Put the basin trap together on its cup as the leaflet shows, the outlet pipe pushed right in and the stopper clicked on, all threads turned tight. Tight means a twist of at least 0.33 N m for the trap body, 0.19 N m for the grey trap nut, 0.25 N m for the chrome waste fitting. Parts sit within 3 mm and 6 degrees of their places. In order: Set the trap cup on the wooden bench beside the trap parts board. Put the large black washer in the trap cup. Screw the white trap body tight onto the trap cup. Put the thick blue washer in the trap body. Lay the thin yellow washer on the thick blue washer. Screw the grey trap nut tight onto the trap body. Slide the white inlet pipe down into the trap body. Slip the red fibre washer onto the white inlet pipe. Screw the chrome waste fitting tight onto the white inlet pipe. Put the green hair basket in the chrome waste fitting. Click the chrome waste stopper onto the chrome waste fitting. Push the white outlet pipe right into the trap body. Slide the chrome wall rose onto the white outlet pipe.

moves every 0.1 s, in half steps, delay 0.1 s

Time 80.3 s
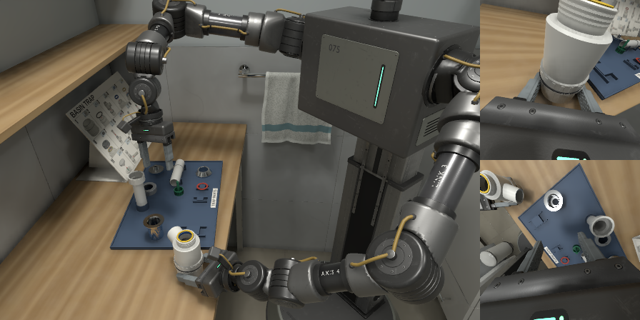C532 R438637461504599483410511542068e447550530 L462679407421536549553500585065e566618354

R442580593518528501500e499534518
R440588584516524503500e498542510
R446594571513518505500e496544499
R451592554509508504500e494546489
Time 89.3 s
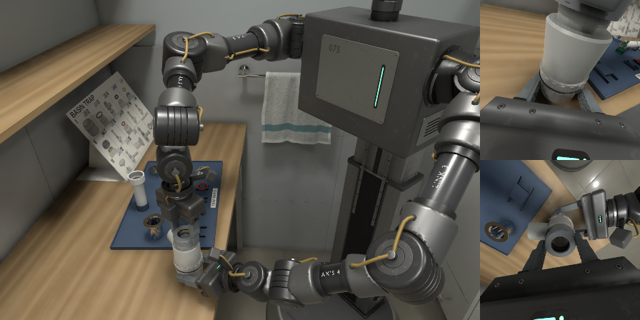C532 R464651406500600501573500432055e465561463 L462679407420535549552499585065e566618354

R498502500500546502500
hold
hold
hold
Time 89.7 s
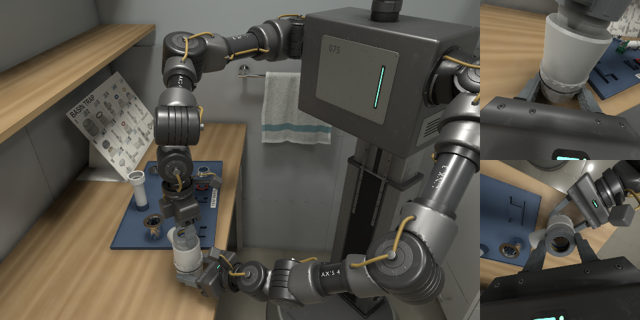C532 R464651406500600500551500414055e465561463 L462679407420535549552499585065e566618354

R500500500500500500500
hold
hold
hold
R500500500500500500500
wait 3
R500500500500500500510
R500500500500500500509
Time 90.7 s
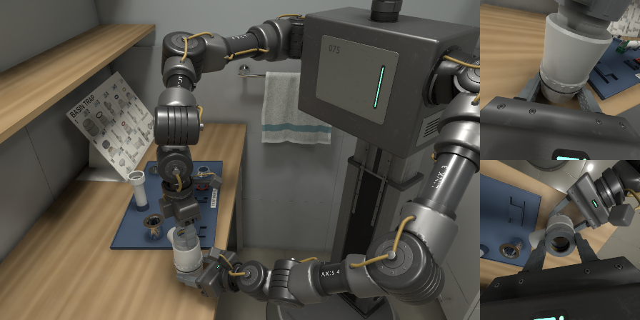C532 R464651406500600500551500414055e464561463 L462679407420536549552499585065e566618354

hold
hold
R500500500500492500500
R500500500500466500500
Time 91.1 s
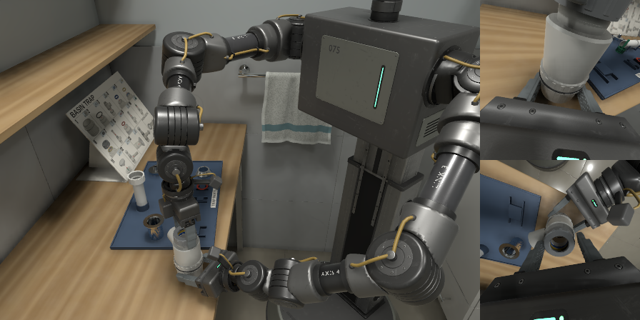C532 R464651406500600500551500414064e464561463 L462679407421536549553500585065e566618354

R498500500500436500500
R498500500500406500500
R500500500500386500500e507470493
R500500500500374500500
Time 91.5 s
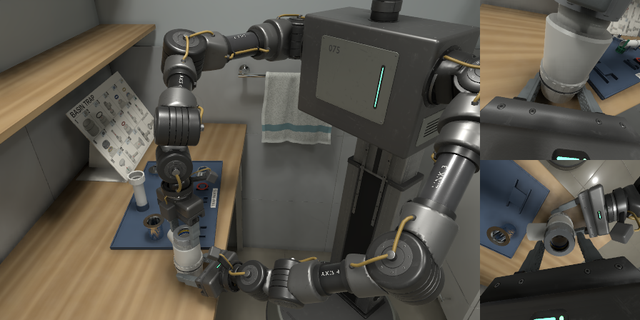C532 R464651406500600500580500440064e465559463 L462679407421536549553500585065e566618354

R500498502500374500500
R500498500500374500500e512468490
R500500500500374500500
R500500500500374500500e507482495
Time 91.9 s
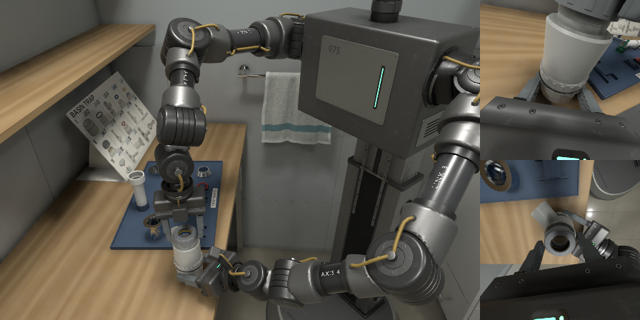C532 R464651406500600500597500525064e467552461 L462679407421536549553500585065e566618354

R502500500500374500500e500494502
R500500500500374500500e497500504
R500500500500374500500e498506502
R500500500500374500500
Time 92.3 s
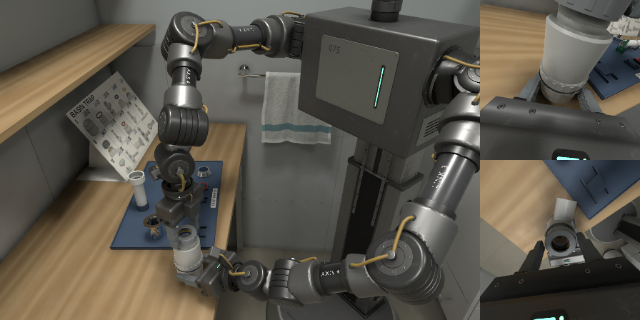C532 R464651406500600500542500591064e468550460 L462679407421536549553500585065e566618354

R500500500500376500500e502496498
R500498500500374500500e500500500
R500500500500372500500e498504502
R500500500500372500500e500498500
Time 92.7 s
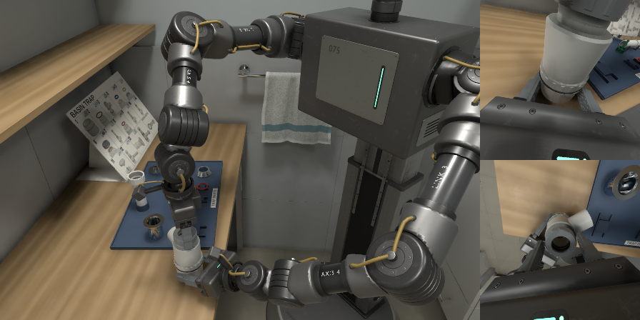C532 R464651406500600500456500590064e468550460 L462679407421536549553500585065e566618354

R500500500500374500500e500498500
R500500500500374498500e500500500
R500500500500376498500e500502500
R500500500500374500500e497502504
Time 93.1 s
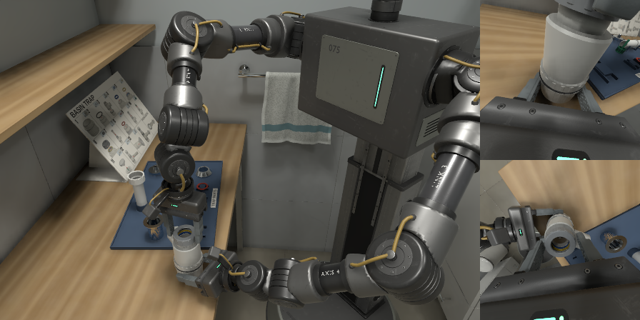C532 R464651406500600500403500522064e468550460 L462679407421536549553500585065e566618354

R500500500500378500500
R500500502500394500500e500498500
R500498500500420500500
R500498500500456500500e498504502
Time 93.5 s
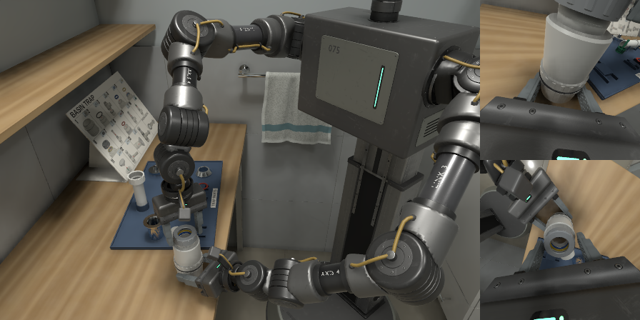C532 R464651406500600500418500443064e469549460 L462679407421536549553500585065e566618354

R500500500
hold
hold
R500500500500500500460
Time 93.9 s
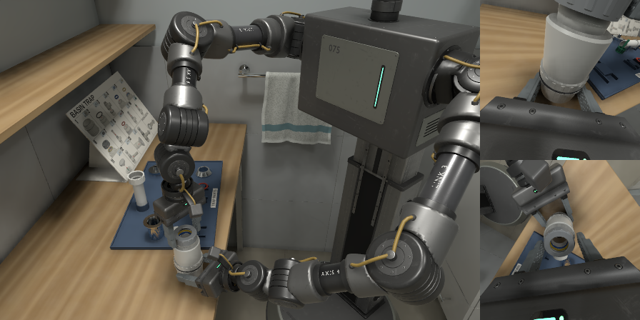C532 R464651406500600500431500428064e468550460 L462679407421536549553500585065e566618354

R500500500500500500460
R502500500500500500460
R502500500500500500460
R500500500500500500490
R500500500500514500490
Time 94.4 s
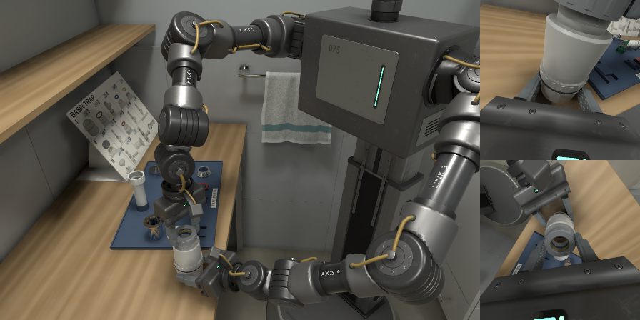C532 R464651406500600501431500428055e468550460 L462679407420536549552500585065e566618354

R500500500498538500490
R500500500498570500500
R498500500500596500500
R498500498500612500500
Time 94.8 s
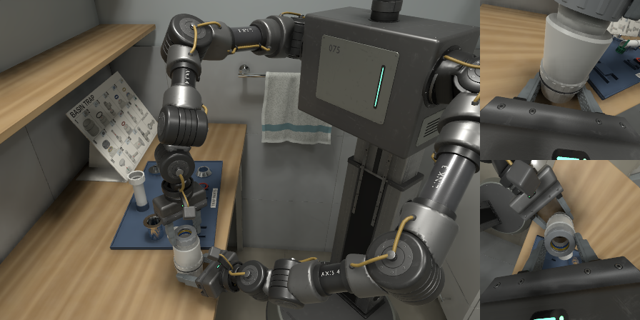C532 R464651406500600500415500448055e467552461 L462679407421536549553500585065e566618354

R500500498500618502500
R500500500500620502500
R500500500500620502500
R498500500500620502500e495508503
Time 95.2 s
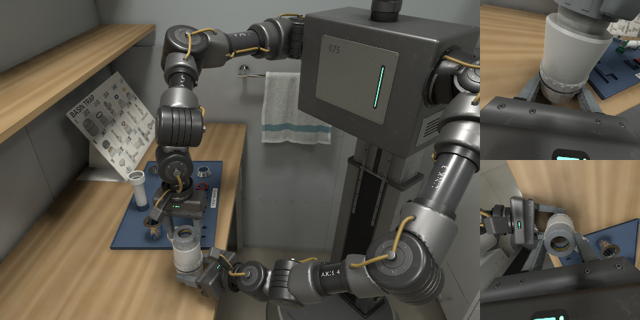C532 R464651406500600501403500525055e465558462 L462679407420535549553500585065e566618354

R500500500500618502500e498498502
R500500500500618502500e498500502
R500500500500618502500e500498500
R500500500500620502500e503496496 Le500500498
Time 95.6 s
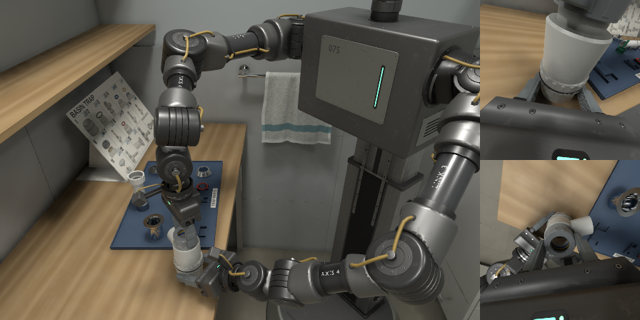C532 R464652406500600500454500589055e465560463 L462679407421535549553500585065e566618354

R500500500502620500500e505500495
R500500500502618500500e503504496
R500500498500618500500e500502500
R500500500500620500500e498500502
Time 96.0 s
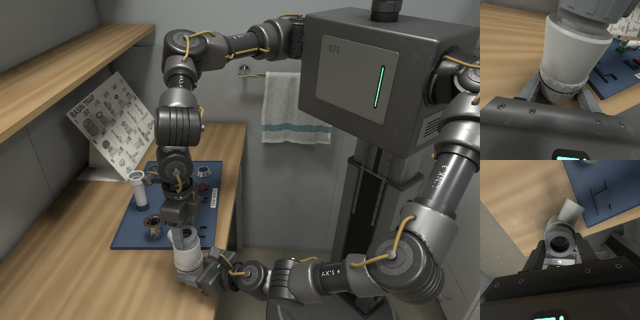C532 R464652406500600500526500597055e465560463 L462679407421536549552499585065e566618354

R500500500500620500500e502500498
R500500500500620500500e504502499
R500500498500620500500e500496498
R500500498500618500500e502500498
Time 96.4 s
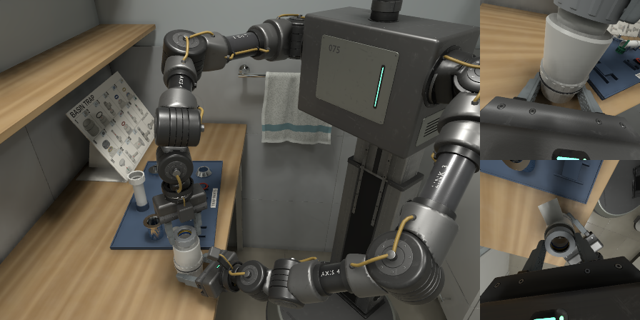C532 R464652406500600500593500536055e465560463 L462679407421536549552499585065e566618354

R500500500500618500500e498504502
R500500500500620500500e498502502
R500500500500620500500
R500500500500606500500e495512503
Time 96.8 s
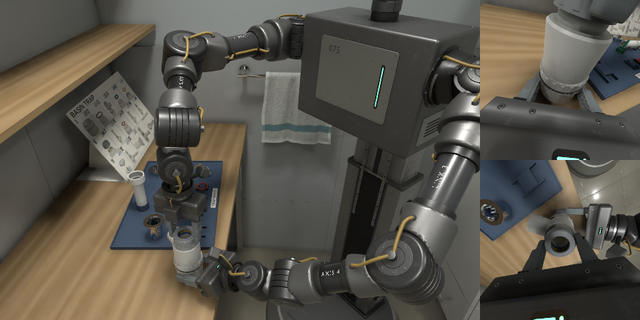C532 R464652406500600500589500455055e465560463 L462679407421536549552499585065e566618354

R500500500500582502500
R498500500500552500500
R498500498500524500500
hold
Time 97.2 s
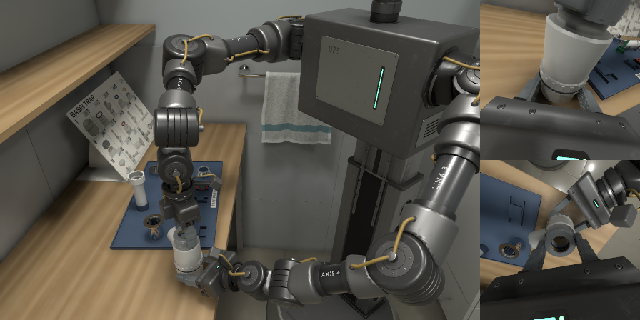C532 R464652406500600501551500414055e465563463 L462679407420536549552500585065e566619353

hold
R500500500500498502510
R500500500500498502509
hold
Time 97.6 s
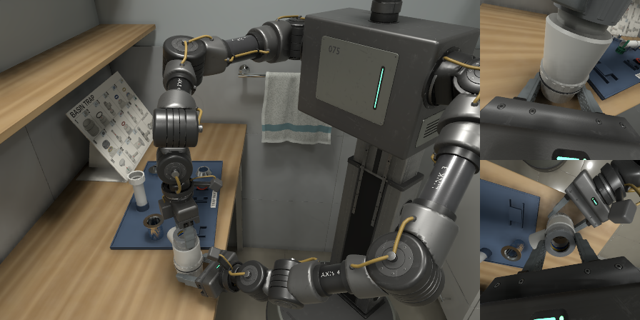C532 R464652406500600501546501411055e465563463 L462679407421536549552499585065e566619354

R498500500500500500500
hold
R500500500
R502500500500492500500
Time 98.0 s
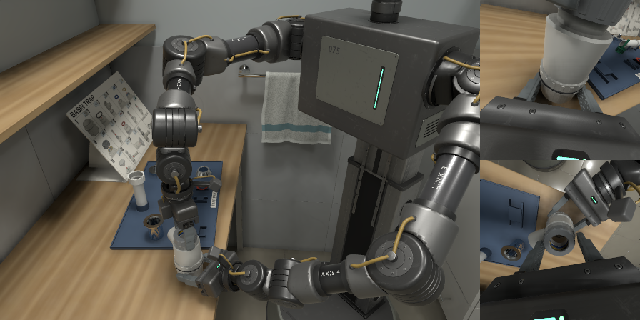C532 R463652406500600501546500411064e465563463 L462679407421536549553500585065e566618354

R502500500500466500500
R500500500500434500500
R500498500500404500500
R500498500500384500500e503468496
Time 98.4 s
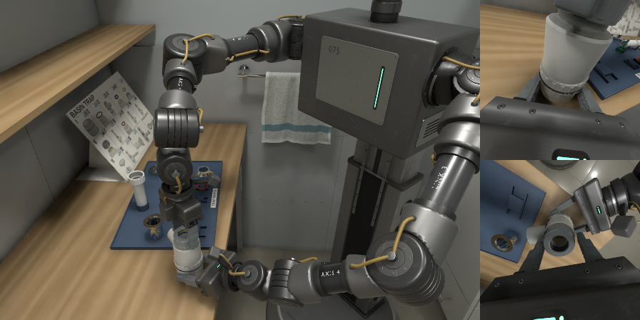C532 R464652406500600501571500430064e465562463 L462679407421536549553500585065e566618354

R500498500500376500500
R500500500500374500500
R500500500500374498500e510470492
R502500500500374498500
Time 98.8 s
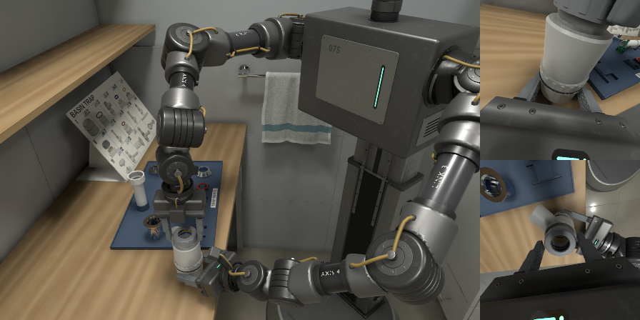C532 R464652406500600500600500498064e466556462 L462679407421536549553500585065e566618354

R500500500500374500500
R500500500500374500500e504484499
R500498500500372500500e502496498
R500498502500372500500e497500504
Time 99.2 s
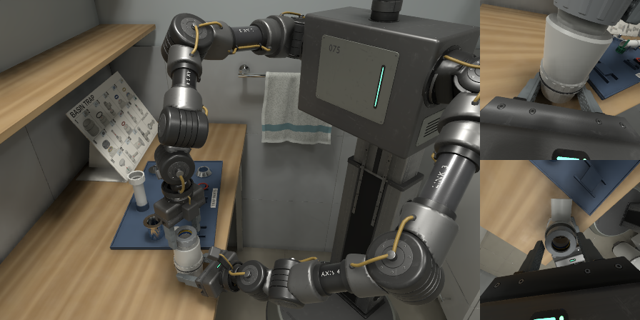C532 R464652406500600500565500576064e468551460 L462679407421536549553500585065e566618354

R500500500500374500500e497500504
R500500500500376500500e500498500
R502500500500376500500e500500500
R500498500500374500500e500500500
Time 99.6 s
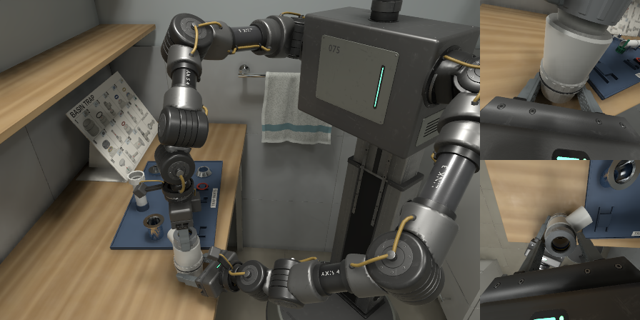C532 R464652406500600500481500598064e468551460 L462679407421536549553500585065e566618354

R500500500500374498500e500500500
R500500500500374498500e500500500
R500500500500372500500e500500500
R500500500500374500500e500500500
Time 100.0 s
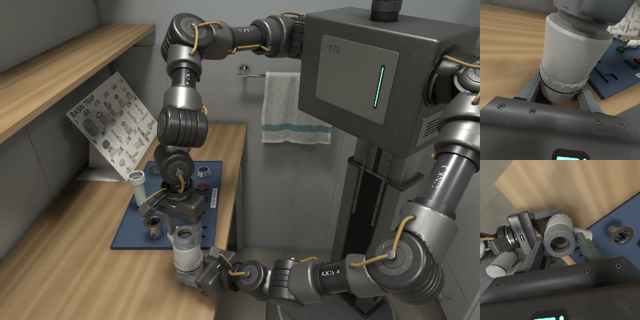C532 R464652406500600500407500537064e468551460 L462679407421536549553500585065e566618354

R500498500500374500500e500500500
R502500500500378500500e500500500
R500500500500394500500
R500500500500418500500e500500500
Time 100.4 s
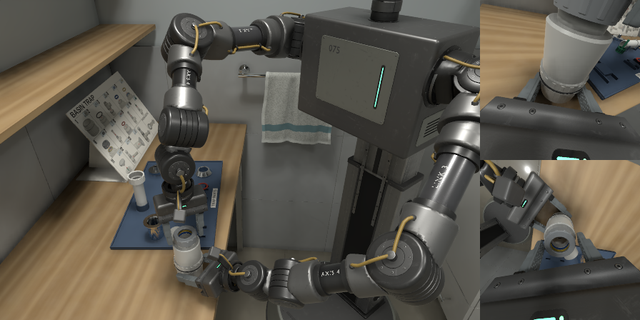C532 R464652406500600500408500461064e468551460 L462679407421536549553500585065e566618354

R500500500500454500500
R500500502500484500500
hold
hold
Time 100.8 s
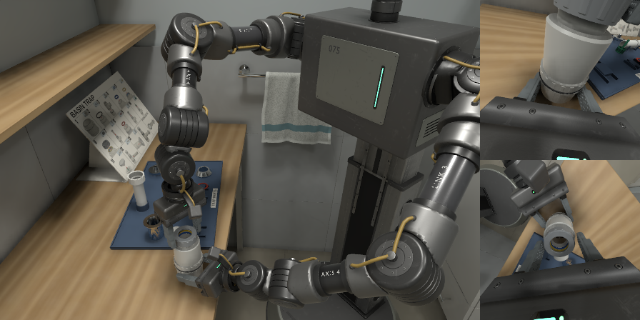C532 R464652406499600500429500430064e468551460 L462679407421536549553500585065e566618354

R500500500500500498460
R500500500500500498460
R500500500500500500460
hold
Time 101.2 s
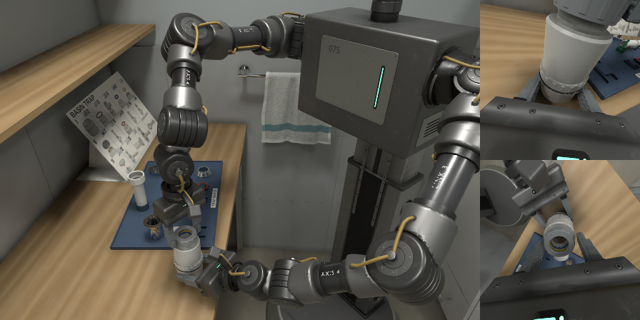C532 R464652406500600501429501430057e468551460 L462679407421536549552500585065e566618354

R500500500500500502490
R500500500500516502490
R500500500500538500490
R498500500500568500500
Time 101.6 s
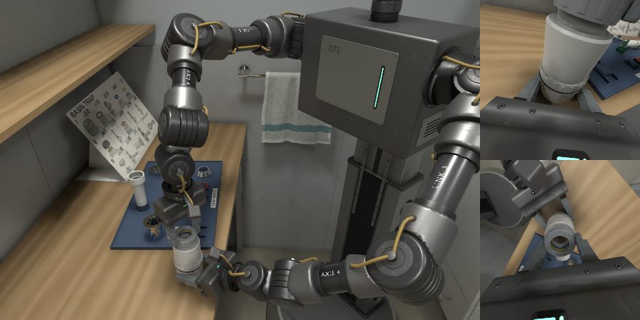C532 R464652406500600501424500435055e468551460 L462679407420536549553500585065e566618354

R498500500500596502500
R500500500500612502500
R500500500500618502500
R500500500500620502500
